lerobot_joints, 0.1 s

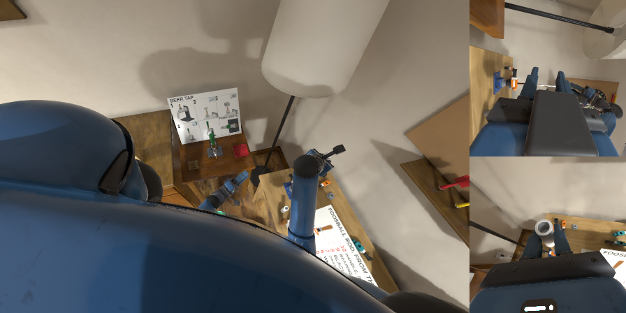R joints -24 1 127 -41 -92 -140, 517 -185 422, 66 -43 -61, -54 -84 1, 26. L joints -5 -22 75 151 -48 -67, 410 107 207, 89 -44 12, -11 5 99, 38. Torso joints 788. Base. Camera 89 27 996, 44 20 -87, 41 -91 0
{"right_j1.pos": -23.5, "right_j2.pos": 1.2, "right_j3.pos": 127.4, "right_j4.pos": -41.1, "right_j5.pos": -92.3, "right_j6.pos": -140.0, "right_grip.pos": 28, "left_j1.pos": -4.8, "left_j2.pos": -21.7, "left_j3.pos": 74.8, "left_j4.pos": 150.8, "left_j5.pos": -48.2, "left_j6.pos": -67.0, "left_grip.pos": 40, "t1.pos": 787.8, "forward.pos": 0.0, "left.pos": 0.0, "turn_left.pos": 0.0}

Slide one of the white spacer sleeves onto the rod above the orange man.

{"right_j1.pos": -23.3, "right_j2.pos": -2.7, "right_j3.pos": 121.6, "right_j4.pos": -40.9, "right_j5.pos": -84.9, "right_j6.pos": -133.8, "right_grip.pos": 0, "left_j1.pos": -4.8, "left_j2.pos": -21.6, "left_j3.pos": 74.7, "left_j4.pos": 150.8, "left_j5.pos": -48.1, "left_j6.pos": -67.0, "left_grip.pos": 40, "t1.pos": 787.7, "forward.pos": -0.1, "left.pos": -0.1, "turn_left.pos": 0.0}
